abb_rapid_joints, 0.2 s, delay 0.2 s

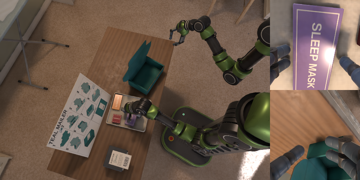R joints 21 -8 126 14 -68 -170, 494 -298 174, 27 26 -93, -91 39 -15, 31, tips 0 -25 145, 12 24 147, -12 24 146. L joints 1 -6 103 -11 -58 -164, 493 243 24, 0 0 -100, 97 25 0, 75, tips 0 47 146, 12 -45 147, -12 -46 147. Torso joints 698. Base. Camera 307 486 1197, 20 -31 -93, -86 -52 -1
T_ROB_R: MoveAbsJ [20.6,-7.6,125.5,14.5,-67.6,-170.4], vmax, fine, tool0;
T_ROB_R: g_MoveTo 31.5;
T_ROB_R: Set_thumb [0.0,-24.8,145.4];
T_ROB_R: Set_index [11.5,23.8,146.5];
T_ROB_R: Set_middle [-11.5,23.7,146.4];
T_ROB_L: MoveAbsJ [0.6,-5.9,103.0,-10.7,-58.4,-163.5], vmax, fine, tool0;
T_ROB_L: g_MoveTo 75.1;
T_ROB_L: Set_thumb [0.0,46.8,145.8];
T_ROB_L: Set_index [11.5,-45.3,146.7];
T_ROB_L: Set_middle [-11.5,-45.7,147.0];
Set_torso [698.1];
Set_base [0.0,0.0,0.0];

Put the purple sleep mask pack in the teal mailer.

T_ROB_R: MoveAbsJ [20.6,-7.5,125.5,14.5,-67.6,-170.4], vmax, fine, tool0;
T_ROB_R: Set_thumb [0.0,-24.4,145.2];
T_ROB_R: Set_index [11.5,23.4,146.5];
T_ROB_R: Set_middle [-11.5,23.4,146.3];
T_ROB_L: MoveAbsJ [0.7,-5.8,102.8,-10.6,-58.2,-163.6], vmax, fine, tool0;
T_ROB_L: g_MoveTo 69.8;
T_ROB_L: Set_thumb [0.0,42.8,145.8];
T_ROB_L: Set_index [11.5,-40.3,146.7];
T_ROB_L: Set_middle [-11.5,-41.7,147.0];
Set_base [0.0,-0.2,0.0];
